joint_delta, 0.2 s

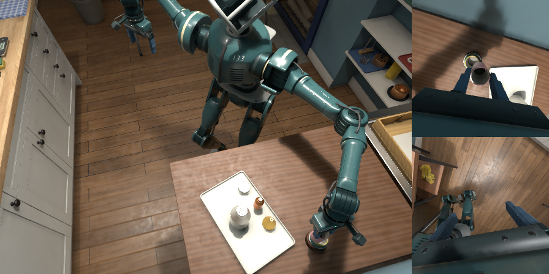R joints 15 119 21 122 -45 102 -141, 261 -324 1186, 0 0 -100, 0 -100 0, 110. L joints 108 74 -103 64 -94 88 -138, 462 627 1015, 11 14 -98, 80 -60 0, 41. Torso joints 385. Base. Camera 825 452 1918, -41 -33 -85, -60 80 -3

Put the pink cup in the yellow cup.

R499500500500499500500500 L490521500494497487485491 B500500500
